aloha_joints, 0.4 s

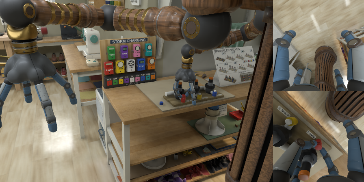R joints 65 77 -115 130 63 -81 2, 468 -249 77, 0 0 -100, 37 93 -1, 20, tips 0 -20 178, 116 0 177, 0 20 179, -117 0 177. L joints -5 88 83 123 -92 -96 61, 376 624 327, -1 0 -100, 100 -1 -1, 195, tips 0 110 179, 110 0 179, 0 -110 179, -110 0 179. Torso joints 372. Camera -231 768 639, 68 -60 -41, -66 -75 0
[-0.085, 1.544, 1.456, 2.147, -1.613, -1.682, 1.066, 1.00, 0.000, 0.110, 0.179, 0.110, 0.000, 0.179, 0.000, -0.110, 0.179, -0.110, 0.000, 0.179, 1.135, 1.337, -2.013, 2.274, 1.100, -1.407, 0.037, 0.10, 0.000, -0.020, 0.178, 0.116, 0.000, 0.177, 0.000, 0.020, 0.179, -0.117, 0.000, 0.177, 0.372]

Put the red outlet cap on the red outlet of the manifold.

[-0.085, 1.544, 1.455, 2.147, -1.613, -1.682, 1.066, 1.00, 0.000, 0.110, 0.179, 0.110, 0.000, 0.179, 0.000, -0.110, 0.179, -0.110, 0.000, 0.179, 1.135, 1.337, -2.013, 2.273, 1.099, -1.406, 0.037, 0.13, 0.000, -0.023, 0.178, 0.116, 0.000, 0.177, 0.000, 0.023, 0.179, -0.118, 0.000, 0.176, 0.372]
